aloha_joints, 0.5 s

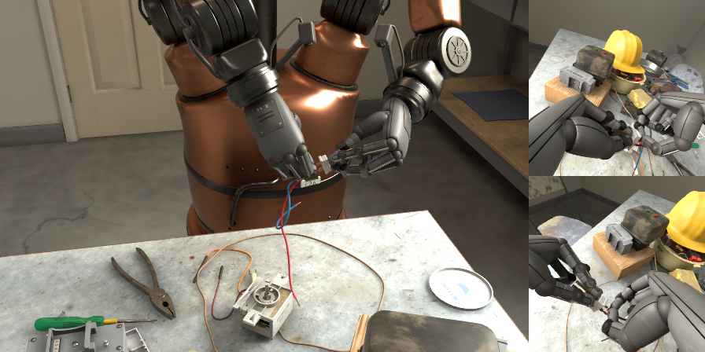R joints -2 31 9 106 -12 19 29, 516 -36 168, -21 49 -84, 97 -2 -25, 0, tips 14 33 90, 16 44 92, 5 38 52, -8 36 47. L joints -27 38 -31 117 113 44 -66, 517 -3 182, -1 -91 -42, -97 -8 21, 0, tips 13 -34 104, 20 -42 106, 5 -43 105, -8 -36 48. Torso joints 13. Camera 1094 -199 519, -85 15 -51, 18 98 0
[-0.470, 0.656, -0.539, 2.047, 1.974, 0.776, -1.145, 0.00, 0.013, -0.034, 0.104, 0.020, -0.042, 0.106, 0.005, -0.043, 0.105, -0.008, -0.036, 0.048, -0.033, 0.538, 0.152, 1.847, -0.204, 0.330, 0.502, 0.00, 0.014, 0.033, 0.090, 0.016, 0.044, 0.092, 0.005, 0.038, 0.052, -0.008, 0.036, 0.047, 0.013]

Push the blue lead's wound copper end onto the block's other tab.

[-0.472, 0.661, -0.537, 2.047, 1.983, 0.776, -1.151, 0.00, 0.014, -0.041, 0.102, 0.020, -0.041, 0.105, 0.005, -0.040, 0.103, -0.008, -0.036, 0.048, -0.033, 0.538, 0.151, 1.848, -0.204, 0.331, 0.502, 0.00, 0.015, 0.039, 0.087, 0.017, 0.039, 0.089, 0.005, 0.038, 0.052, -0.008, 0.036, 0.047, 0.013]
